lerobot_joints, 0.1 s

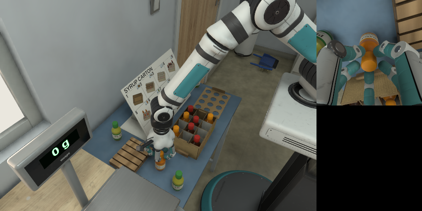R joints -40 46 102 0 32 112, 467 344 103, 0 0 -100, 31 -95 0, 32, tips 0 -24 146, 23 -7 146, 14 19 146, -14 20 146, -23 -7 147. Torso joints 794. Base. Camera 201 803 870, 38 -62 -69, -85 -53 1
{"j1.pos": -40.2, "j2.pos": 46.2, "j3.pos": 101.6, "j4.pos": 0.0, "j5.pos": 32.0, "j6.pos": 112.3, "grip.pos": 20, "thumb_x.pos": 0.0, "thumb_y.pos": -23.9, "thumb_z.pos": 146.3, "index_x.pos": 22.9, "index_y.pos": -7.3, "index_z.pos": 146.3, "middle_x.pos": 14.0, "middle_y.pos": 19.4, "middle_z.pos": 146.4, "ring_x.pos": -14.5, "ring_y.pos": 19.6, "ring_z.pos": 146.1, "little_x.pos": -23.3, "little_y.pos": -7.2, "little_z.pos": 146.9, "t1.pos": 794.3, "forward.pos": 0.0, "left.pos": 0.0, "turn_left.pos": 0.0}

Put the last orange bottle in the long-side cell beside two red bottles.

{"j1.pos": -40.2, "j2.pos": 46.2, "j3.pos": 101.7, "j4.pos": 0.0, "j5.pos": 31.9, "j6.pos": 112.3, "grip.pos": 17, "thumb_x.pos": 0.0, "thumb_y.pos": -19.9, "thumb_z.pos": 146.3, "index_x.pos": 18.9, "index_y.pos": -6.3, "index_z.pos": 146.3, "middle_x.pos": 11.0, "middle_y.pos": 15.4, "middle_z.pos": 146.4, "ring_x.pos": -12.5, "ring_y.pos": 16.6, "ring_z.pos": 146.1, "little_x.pos": -18.3, "little_y.pos": -6.2, "little_z.pos": 145.9, "t1.pos": 794.4, "forward.pos": 0.2, "left.pos": 0.0, "turn_left.pos": 0.0}
